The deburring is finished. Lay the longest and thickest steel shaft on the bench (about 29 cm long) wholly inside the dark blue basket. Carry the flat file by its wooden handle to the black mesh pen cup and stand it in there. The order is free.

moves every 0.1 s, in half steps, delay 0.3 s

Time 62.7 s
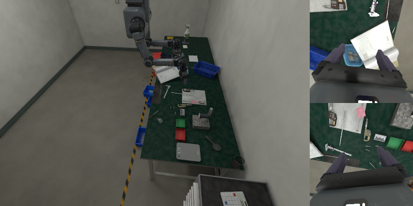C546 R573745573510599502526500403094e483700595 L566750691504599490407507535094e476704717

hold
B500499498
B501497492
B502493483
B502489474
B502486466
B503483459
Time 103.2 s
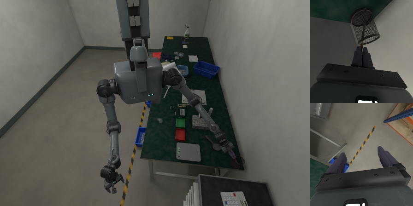C546 R430791330506599492419500441094e418745422 L663804387556557440583455534007e584732485

L500500500500500500523
hold
hold
hold
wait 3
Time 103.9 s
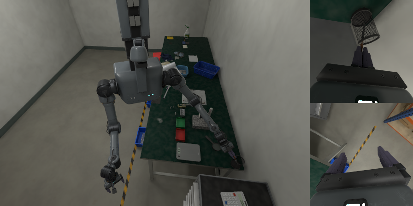C546 R430791330506599492419500441094e418745422 L663804387556557440583455534008e584732485

hold
L498498501
L494492505
L489482513
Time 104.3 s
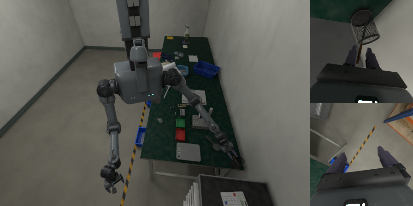C546 R430791330506599492419500441094e418745422 L663804387556557440583455534030e584732485

L481470521
L474458529
L468450534
L464446539
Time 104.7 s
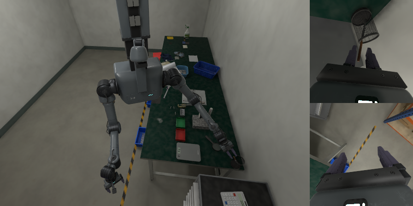C546 R430791330506599492419500441094e418745422 L661801389556557440583455534030e583731488

L461442543
L462446540
L466452535
L473462527
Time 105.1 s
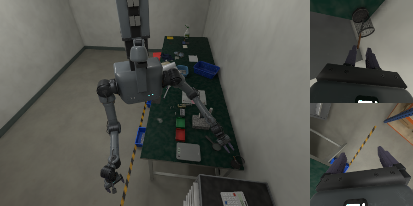C546 R430791330506599492419500441094e418745422 L653790397556557440583455534030e582728503

L483474520
L490486512
hold
hold
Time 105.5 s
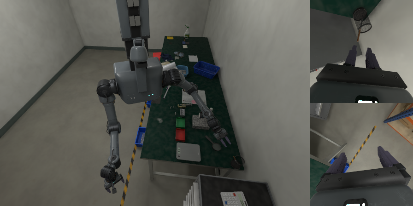C546 R430791330506599492419500441094e418745422 L646780404556557440583455534030e580724516

hold
hold
hold
hold
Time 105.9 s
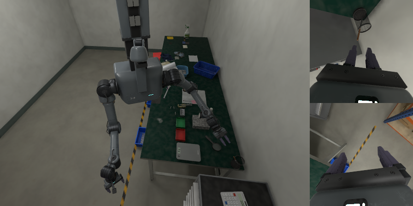C546 R430791330506599492419500441094e418745422 L646779405556557440583455534030e579723518

hold
hold
hold
hold
